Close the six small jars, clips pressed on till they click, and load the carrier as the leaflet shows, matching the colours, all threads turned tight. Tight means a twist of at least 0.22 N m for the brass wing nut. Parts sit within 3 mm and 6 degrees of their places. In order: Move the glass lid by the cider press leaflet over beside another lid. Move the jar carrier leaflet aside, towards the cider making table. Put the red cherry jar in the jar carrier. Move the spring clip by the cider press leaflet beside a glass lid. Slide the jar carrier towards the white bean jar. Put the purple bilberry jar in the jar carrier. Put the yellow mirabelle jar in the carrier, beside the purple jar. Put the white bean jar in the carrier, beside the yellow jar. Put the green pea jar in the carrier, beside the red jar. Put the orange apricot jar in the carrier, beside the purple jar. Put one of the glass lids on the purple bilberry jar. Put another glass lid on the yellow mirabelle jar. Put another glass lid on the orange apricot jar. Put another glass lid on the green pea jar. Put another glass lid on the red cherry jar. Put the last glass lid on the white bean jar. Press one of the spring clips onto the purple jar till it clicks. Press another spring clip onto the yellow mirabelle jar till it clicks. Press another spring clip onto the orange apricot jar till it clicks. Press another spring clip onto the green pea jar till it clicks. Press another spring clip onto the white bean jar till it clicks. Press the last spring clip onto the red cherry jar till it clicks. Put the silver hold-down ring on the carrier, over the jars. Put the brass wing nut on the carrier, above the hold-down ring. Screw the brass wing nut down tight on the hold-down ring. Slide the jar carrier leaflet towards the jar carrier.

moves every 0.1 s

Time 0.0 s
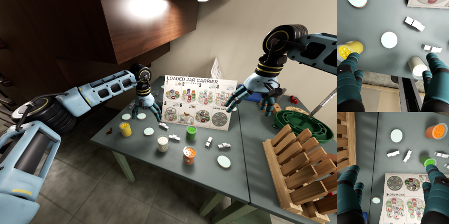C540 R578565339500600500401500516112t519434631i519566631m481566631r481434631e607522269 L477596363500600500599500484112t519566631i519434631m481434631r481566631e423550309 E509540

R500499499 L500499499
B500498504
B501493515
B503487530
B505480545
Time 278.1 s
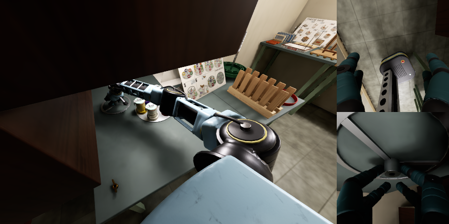C546 R416619396449579535443500418025t518478631i519520631m481513631r481489631e509571337 L392594168500600500470500595112t519566631i519434631m481434631r481566631e454548125 E453546

Rm500495500r500506500
Rm500495500r500506500
Rm500495500
Rm500495500
Rt500505499i500493498m500494497r500506497
Rt500508498i500489497m500490495r500511494
hold
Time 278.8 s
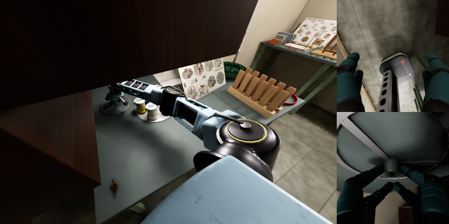C546 R416619396449579535443500418022t518480631i519518631m481507631r481495631e509571337 L392594168500600500470500595112t519566631i519434631m481434631r481566631e454548125 E453546

R501497500t500507498i500489497r500511495
R501485500t500508498i500489496m500490495r500511495
R501470500i500488496m500489495
R501454500t500508497i500487495m500488494r500513493
R502444499t500510496i500485494m500486493r500515492
R504438499t500511496i500482493m500484492r500517491
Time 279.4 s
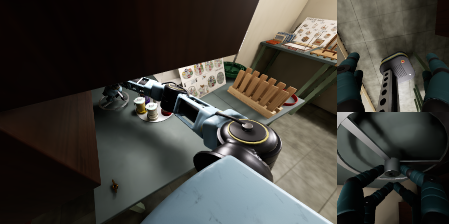C546 R416608396449579535443500418021t518481631i519518631m481507631r481496631e510567339 L392594168500600500470500595112t519566631i519434631m481434631r481566631e455548125 E453546

R509437498t500512496i500480492m500482491r500519490
R524441497t500514495i500478491m500480489r500521488
R540449495500499500500i500477490m500479488r500522487
R558461494
R571473493
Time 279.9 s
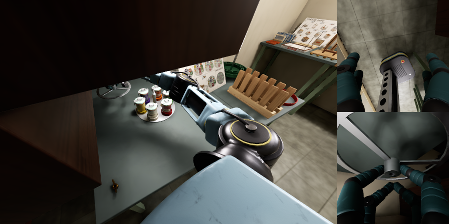C546 R426586395449579535444500417021t518481631i519517631m481507631r481496631e521561345 L392594168500600500470500595112t519566631i519434631m481434631r481566631e455548125 E453546

R577481492499498500500
R580485491
R581487490
R581487490499498499500
R581487490
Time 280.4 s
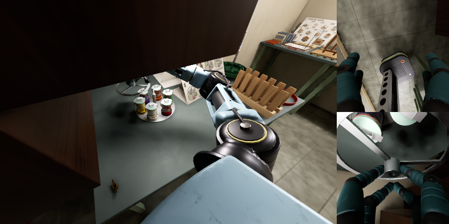C546 R456580392448578534445500417020t518481631i519517631m481507631r481496631e552561347 L392594168500600500470500595112t519566631i519434631m481434631r481566631e454548125 E453546

R577488491
R564496492
R547504494499499499500
R528507496
hold
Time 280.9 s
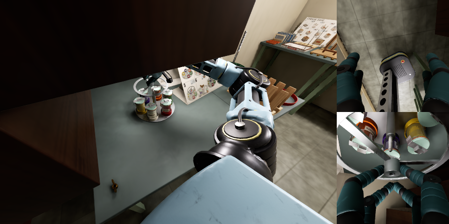C546 R479579389448579533446500416020t518481631i519517631m481507631r481496631e574555339 L391594168500600500470500595112t519566631i519434631m481434631r481566631e454548125 E453546

R505502499
hold
hold
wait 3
R502498498
hold
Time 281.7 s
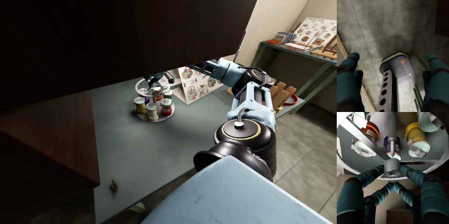C546 R480580389448579533446500416020t518481631i519517631m481507631r481496631e576554339 L392594168500600500470500595112t519566631i519434631m481434631r481566631e454548125 E453546

hold
hold
hold
R500502499499499500500
R500506499
R500509499
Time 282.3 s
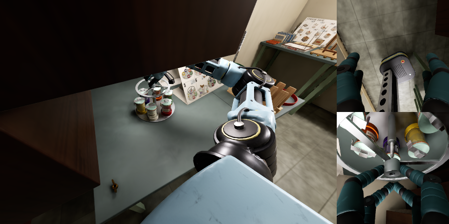C546 R480581389448579532447499415020t518481631i519517631m481507631r481496631e576554339 L392594168500600500470500595112t519566631i519434631m481434631r481566631e454548125 E453546

R501511499
R501513499
R501515499
R501517499
R501518499
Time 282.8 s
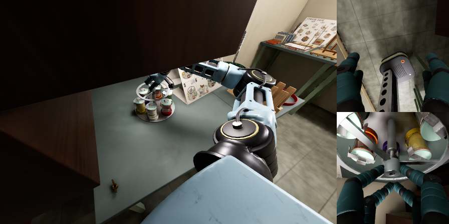C546 R480587389448579532447499415020t518481631i519517631m481507631r481496631e577555338 L392594168500600500470500595112t519566631i519434631m481434631r481566631e454548125 E453546

R501518499
R501517498
R501512499
hold
hold
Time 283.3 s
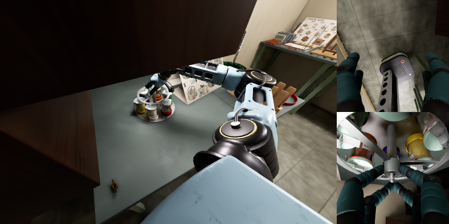C546 R480592389448579532447499415020t518481631i519517631m481507631r481496631e577555338 L392594168500600500470500595112t519566631i519434631m481434631r481566631e454548125 E453546

hold
R501500499
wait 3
Rt500507498i500488496m500489495r500511495
Rt501500500i500501500m500499500r500499500
Rt500498500i500502500m500502500r500498500
Rt500496500i500504500m500504500r500496500
Rt500490500i500510500m500516500r500485500
Ri500512500m500517500r500481500
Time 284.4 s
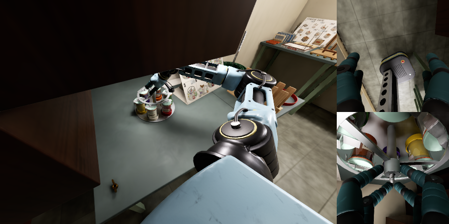C546 R480592389448579532447499415030t519475631i519521631m481513631r481490631e577555338 L392594168500600500470500595112t519566631i519434631m481434631r481566631e454548125 E453546

Rt500497500i500511500
Rt500503500i500508500
R501493500i500505500
R501481500
R500470498500499500500i500498500
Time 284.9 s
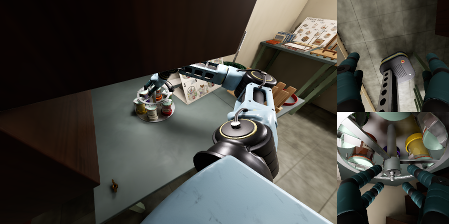C546 R480591389448579532447499415043t519474631i519533631m481526631r481474631e577555338 L392594168500600500470500595112t519566631i519434631m481434631r481566631e454548125 E453546

R499466496500498499500i500494500
R495469486501492496500t500501500i500495500m500499500r500501500
R489476471502483492500i500495500
R484484454503472488500t500502500i500498500m500497499r500503499
R481491440504463484500t500501500i500497500m500499500r500500499e479503511
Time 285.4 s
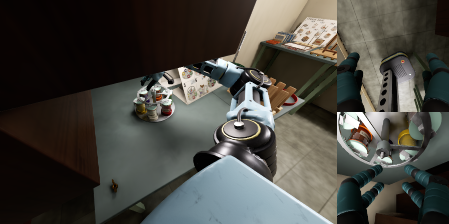C546 R477580382449582525460504408036t519475631i519527631m481525631r481475631e574555340 L392594168500600500470500595112t519566631i519434631m481434631r481566631e454548125 E453546

R482498433505457481500
R485505430506454480500t500499500m500501500r500499500
R489512432506453479500
R493519434506452479500
R496526439505452479500
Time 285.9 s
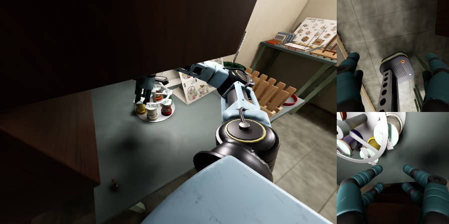C546 R472582355464593506521515403034t519475631i519525631m481525631r481475631e563558344 L392594168500600500470500595112t519566631i519434631m481434631r481566631e454548125 E453546

R499532443505452479500
R501538449505454479500
R502541455505456480500
R502540463504461482500
R502536472503467485500
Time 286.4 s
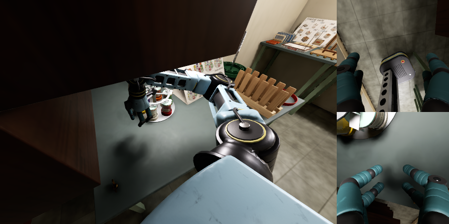C546 R472597335491600499576506436035t519475631i519525631m481525631r481475631e550563347 L392594168500600500470500595112t519566631i519434631m481434631r481566631e454548125 E453546

R502527481502476490500
R502517489501486494500
hold
hold
hold
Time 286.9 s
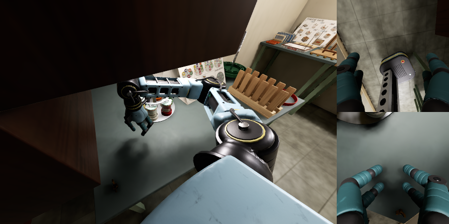C546 R473604330500600500589499454035t519475631i519525631m481525631r481475631e546566347 L392594168500600500470500595112t519566631i519434631m481434631r481566631e454548125 E453546

hold
R501499500
hold
B498499502
B493494509
B485487519
B477479530
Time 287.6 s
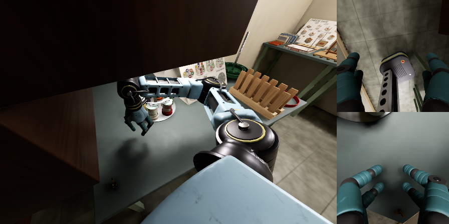C546 R474604330501600500589499454035t519475631i519525631m481525631r481475631e547566347 L392594168501600500470500595112t519566631i519434631m481434631r481566631e456548125 E453546

B470472540
B464466548
B459461555
B455457561
B452454566
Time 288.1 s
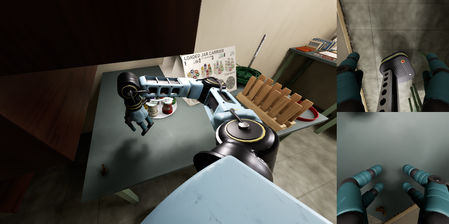C546 R473604330500600500589499454035t519475631i519525631m481525631r481475631e546566347 L392594168500600500470500595112t519566631i519434631m481434631r481566631e455548125 E453546

B450451569
B449450570
B449451569
B451453566
B455456562
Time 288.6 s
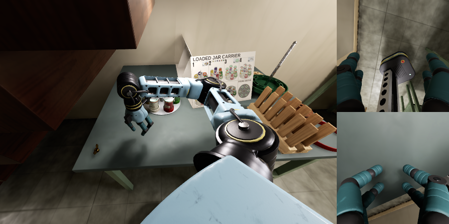C546 R473604331500600500589500454035t519475631i519525631m481525631r481475631e545566347 L391594168500600500470500595112t519566631i519434631m481434631r481566631e454548125 E453546

B459461557
B464466549
B469472541
B476478531
B484485522
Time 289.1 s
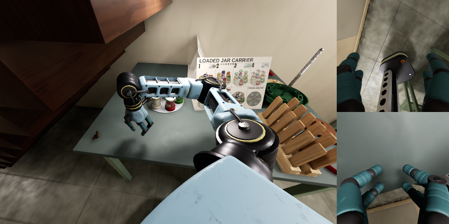C546 R473604331500600500589500454035t519475631i519525631m481525631r481475631e545566347 L391594168500600500470500595112t519566631i519434631m481434631r481566631e453548125 E453546

B492493511
hold
hold
hold
hold
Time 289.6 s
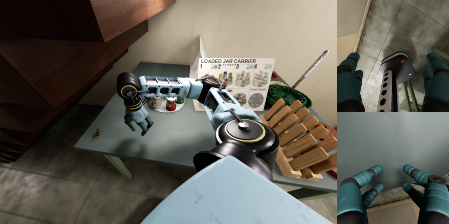C546 R473604330500600500589499454035t519475631i519525631m481525631r481475631e546566347 L392594168500600500470500595112t519566631i519434631m481434631r481566631e455548125 E453546

hold
R485506501508496498500
R466514503516491496500e458496501
R446519505525486494500e434488498
R435519506530484494500e423480492
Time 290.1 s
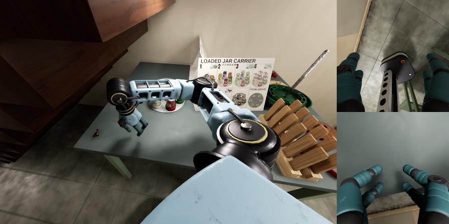C546 R465608332504599512592501460035t519475631i519525631m481525631r481475631e535565347 L392594168500600500470500595112t519566631i519434631m481434631r481566631e454548125 E453546

R429515506532483494500e417477483
R426510505533482494500e417481473
R425505503533482494500e419485463
R424501501532483495500e425490455
R426497498530484495500e431492448
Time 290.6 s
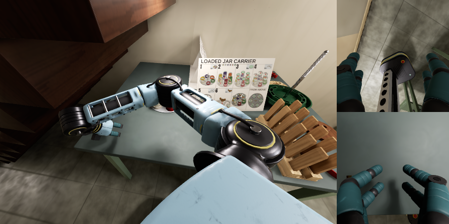C546 R436613335506585552599503484035t519475631i519525631m481525631r481475631e503559336 L392594168500600500470500595112t519566631i519434631m481434631r481566631e455548125 E453546

R430495496527485496500
R440493495523487497500
R453493495518489498500
R470494496512492499500
hold
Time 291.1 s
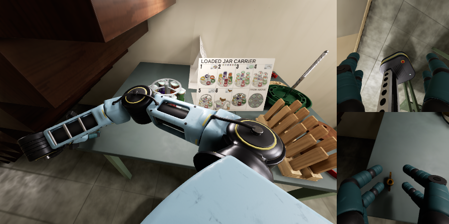C546 R413610334501566575600499500035t519475631i519525631m481525631r481475631e484558317 L392594168500600500470500595112t519566631i519434631m481434631r481566631e455548125 E453546

hold
hold
hold
R501499500500500501500
hold
hold
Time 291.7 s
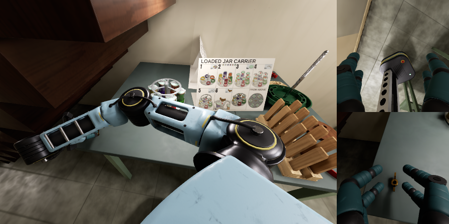C546 R412610334499564576600500502035t519475631i519525631m481525631r481475631e483558316 L392594168500600500470500595112t519566631i519434631m481434631r481566631e455548125 E453546

R503506502500505500500
R505512504500509500500
R505519506500509500500
R505521508t500504500i500496500m500496500r500504500
R504521509t500504499i500494499m500494499r500505499
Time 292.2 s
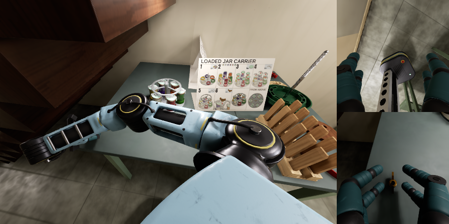C546 R413616336505564576600500493031t519477631i519523631m481523631r481477631e482561313 L392594168500600500470500595112t519566631i519434631m481434631r481566631e455548125 E453546

R503519510t500503500i500497500m500497500r500503500
R502514507t500505499i500493498m500493498r500507498
Rt500499500i500500501m500501500r500499500
Rt500505499i500492498m500492498r500507498
Rt500503501i500497501m500498501r500502501
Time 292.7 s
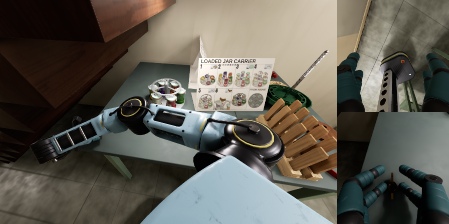C546 R413620338506564576600500493019t519481630i519517630m481517630r481482629e482563312 L392594168500600500470500595112t519566631i519434631m481434631r481566631e455548125 E453546

Ri500497501
Rt500503501i500498501m500499502r500501502
Rt500505500i500496500m500497501r500503501
Rt500505500i500495500m500496500r500504500
Rt500505500i500495500m500497500r500501500
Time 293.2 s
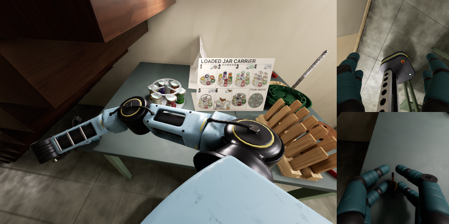C546 R413620338505564576600500493008t519488631i519512631m481516631r481484631e482563312 L392594168500600500470500595112t519566631i519434631m481434631r481566631e455548125 E453546

Rt500505500i500496500m500499500
Rt500505500i500495500
Rt500505500i500495500
Rt500504500i500496500
R502499500t500503498i500496497m500492497r500507497
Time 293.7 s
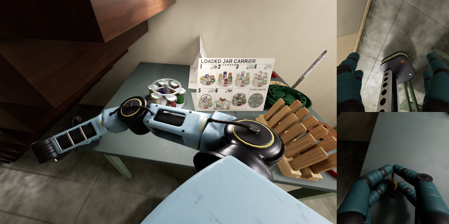C546 R413620338506564576600500493000t519494632i519507631m481515632r481484631e482563312 L392594168500600500470500595112t519566631i519434631m481434631r481566631e455548125 E453546

R503492500i500495497
R505485500i500497498m500493498r500506498
R507479499m500494498
R507478499t500502499
R506483499
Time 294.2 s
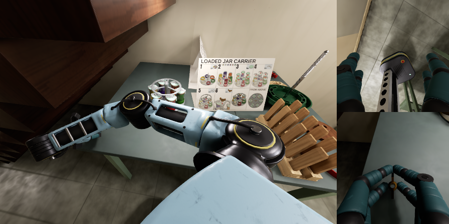C546 R415614337505564576600500493000t519494630i519507630m481515631r481484631e483560315 L392594168500600500470500595112t519566631i519434631m481434631r481566631e455548125 E453546

hold
hold
hold
hold
R512495509500499500500
R523491518500496500500
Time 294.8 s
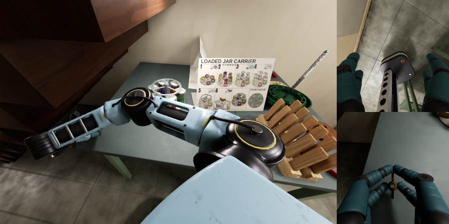C546 R416612338505564576600500494000t519494630i519507630m481515631r481484631e484559317 L392594168500600500470500595112t519566631i519434631m481434631r481566631e455548125 E453546

R537485530500494500500
R546481537500492500500
R553478542500491500500
R555476544500490500500
R556476544500490500500
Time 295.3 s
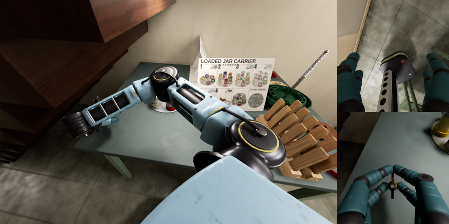C546 R434605353495564577600501506000t519494630i519507630m481515631r481484631e503552337 L392594168500600500470500595112t519566631i519434631m481434631r481566631e455548125 E453546

R556477544500490499500
R556477544500490499500
R556477545500490499500
R556477545500490500500
R556477545500491500500
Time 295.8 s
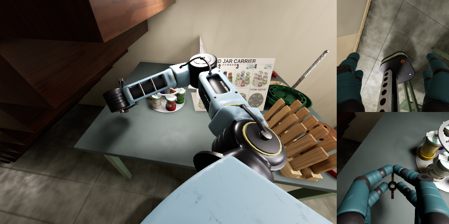C546 R455596371484564575598500521000t519494630i519507630m481515631r481484631e533546348 L392594168500600500470500595112t519566631i519434631m481434631r481566631e454548125 E453546

R556477544500490500500
R556477544500490500500
R555477544500490500500
R555477544500490500500
R555477544500490500500
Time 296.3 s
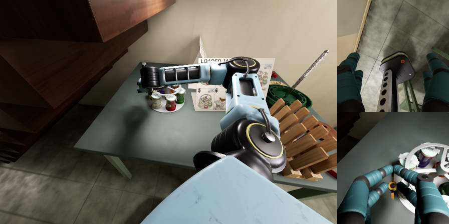C546 R476587389474565572594500534000t519494630i519507630m481515631r481484631e564547344 L392594168500600500470500595112t519566631i519434631m481434631r481566631e454548125 E453546

R555477544501490500500
R555477544501490500500
R554478542501490500500
R545488535501492500500
R534498526501494500500
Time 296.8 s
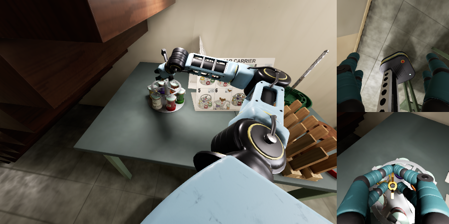C546 R496579405464564568589500546000t519494630i519507630m481515631r481484631e583551334 L391594168500600500470500595112t519566631i519434631m481434631r481566631e454548125 E453546

R520504515
hold
hold
R501500500
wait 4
R499500499
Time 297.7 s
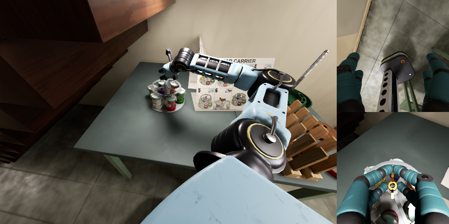C546 R499581408463564567588500548000t519494630i519507630m481515631r481484631e585552332 L392594168500600500470500595112t519566631i519434631m481434631r481566631e454548125 E453546

hold
hold
hold
hold
R501502499
R502505499
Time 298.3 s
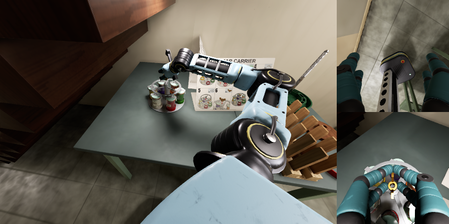C546 R499581408463564567588500548000t519494630i519507630m481515631r481484631e585552332 L392594168500600500470500595112t519566631i519434631m481434631r481566631e454548125 E453546

R502508499
R501510500
R501511500
R500512499499501500500
R500509499499507500500
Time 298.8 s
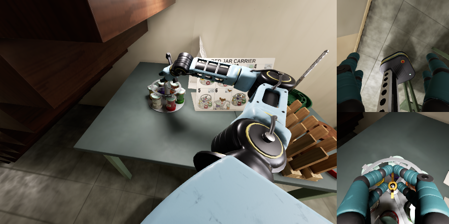C546 R499585408464564567588500547000t519494630i519507630m481515631r481484631e585552332 L392594168500600500470500595112t519566631i519434631m481434631r481566631e454548125 E453546

R500505499500514500500
R500502499500525500500
R500501500500534500500
R500500500500541500500e459488525
R500500500501544500500
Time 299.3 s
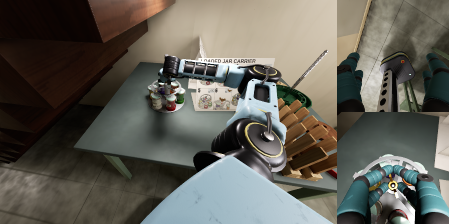C546 R500587408491565575599500511000t519494630i519507630m481515631r481486630e578550338 L392594168500600500470500595112t519566631i519434631m481434631r481566631e454548125 E453546

R500499500501545500500
R500499500501546500500e442486523
R500498499501546500500
R500498499501546499500
R500498499501545499500
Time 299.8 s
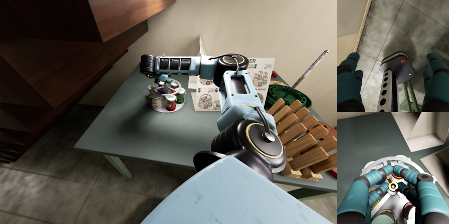C546 R501586408536565567588500452000t519494630i519507630m481515631r481486630e556545346 L392594168500600500470500595112t519566631i519434631m481434631r481566631e454548125 E453546

R500499499501545499500
R500499498501545500500
R500499498500543500500
R499499497500532500500
hold
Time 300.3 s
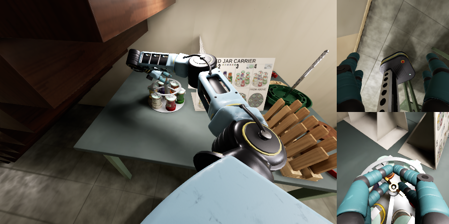C546 R502586408567564538550500413000t519494630i519507630m481516632r481486630e533546348 L392594168500600500470500595112t519566631i519434631m481434631r481566631e454548125 E453546

hold
hold
hold
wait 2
Rt500501500
Rt500495501i500504500m500498499r500499500
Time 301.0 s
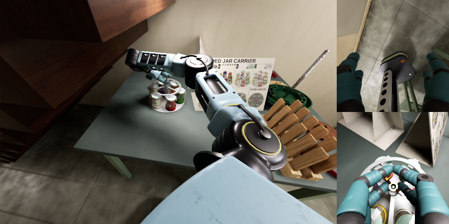C546 R502586407568564536547500411000t519493630i519507630m481516632r481486631e530546347 L392594168500600500470500595112t519566631i519434631m481434631r481566631e454548125 E453546

Rt500484501i500515501m500508499r500490500
Rt500478501i500523501m500514500r500484501
Rt500482500i500520501m500515500
Ri500512500m500510500r500491500
R502500500m500504499
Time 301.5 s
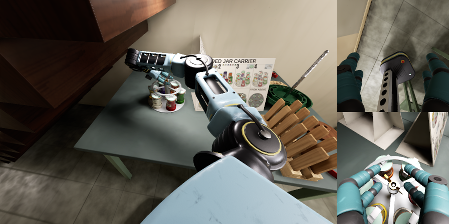C546 R502586407568564536547500412042t519470631i519529632m481530631r481471632e530546347 L392594168500600500470500595112t519566631i519434631m481434631r481566631e454548125 E453546

hold
R501498500
R501488499
R501477500500499500500
R504476504497491502500
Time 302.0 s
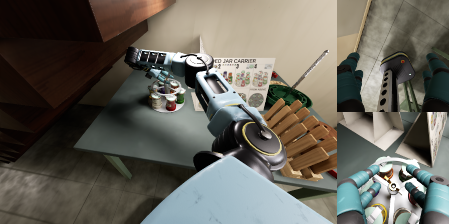C546 R502584407568564536547500412045t519469631i519531631m481531631r481469631e530545347 L392594168500600500470500595112t519566631i519434631m481434631r481566631e454548125 E453546

R506481509494481505500t500501500i500499500r500501500
R509491512490469508500t500505499i500492499m500494500r500507499
R509496512488461510500t500502500i500498500m500497501r500503500
R507498507486456511500t500506499i500491498m500491499r500509498
R504498501486454511500t500499500i500501500m500501500r500499500
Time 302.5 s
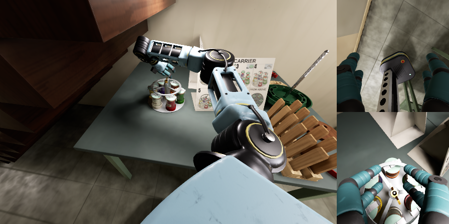C546 R504580411544575549577496437037t519473631i519526631m481526631r481474631e547542347 L392594168500600500470500595112t519566631i519434631m481434631r481566631e454548125 E453546

R502497494487457511500t500499500i500502500m500502500
R501498490489463509500
R500503491493475507500
R500509494
R500514498498495502500
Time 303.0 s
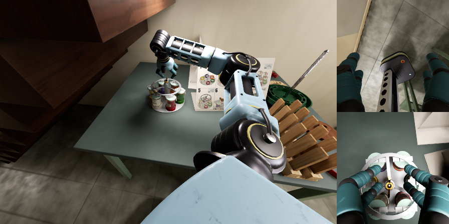C546 R503580409512585551597500478039t519472631i519527631m481528631r481472631e563544344 L391594168500600500470500595112t519566631i519434631m481434631r481566631e454548125 E453546

R502515500
R505511507
R510506514
R517502514
R523500509
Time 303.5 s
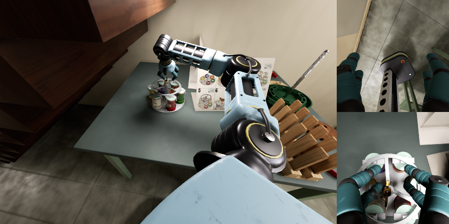C546 R505584412511586550598500479039t519472631i519527631m481528631r481472631e564546344 L392594168500600500470500595112t519566631i519434631m481434631r481566631e454548125 E453546

R526500497
R525499488
R519500479r500503500
R510500474
R499500472r500507499
